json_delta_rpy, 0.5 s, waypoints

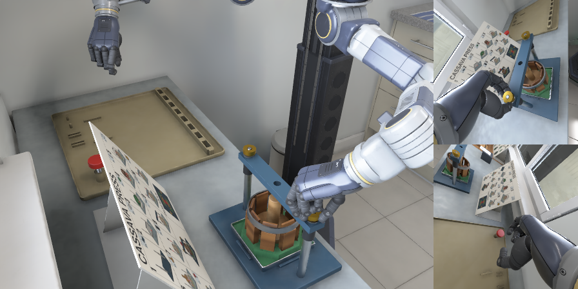R 575 -100 273, 0 0 -100, 52 85 0, 20, tips 16 23 106, 17 71 108, 6 43 74, -10 41 66, -21 39 60. L 446 529 208, 0 0 -100, -60 80 0, 18, tips 13 -30 124, 23 -65 126, 5 -61 125, -10 -43 56, -22 -42 51. Base. Camera 859 856 725, -43 -68 -59, -84 54 -1

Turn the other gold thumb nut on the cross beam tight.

{"right": {"position": {"x": -0.6, "y": -0.2, "z": 0.6}, "rotation": {"roll": 0.1, "pitch": 0.0, "yaw": 0.0}, "grip": 0.21, "thumb": {"thumb_x": 0.0, "thumb_y": -0.1, "thumb_z": 0.0}, "index": {"index_x": -0.1, "index_y": -0.1, "index_z": 0.0}, "middle": {"middle_x": 0.0, "middle_y": 0.0, "middle_z": 0.1}, "ring": {"ring_x": 0.0, "ring_y": 0.0, "ring_z": -0.4}, "little": {"little_x": -0.6, "little_y": 0.1, "little_z": -0.4}}, "left": {"position": {"x": -2.9, "y": -0.5, "z": 0.3}, "rotation": {"roll": 0.1, "pitch": 0.1, "yaw": -5.6}, "grip": 0.04, "thumb": {"thumb_x": 4.8, "thumb_y": -30.9, "thumb_z": -13.0}, "index": {"index_x": -2.9, "index_y": 21.2, "index_z": -8.0}, "middle": {"middle_x": 0.7, "middle_y": 13.1, "middle_z": -6.2}, "ring": {"ring_x": -0.1, "ring_y": -0.2, "ring_z": -0.2}, "little": {"little_x": 0.5, "little_y": 0.7, "little_z": 0.1}}}
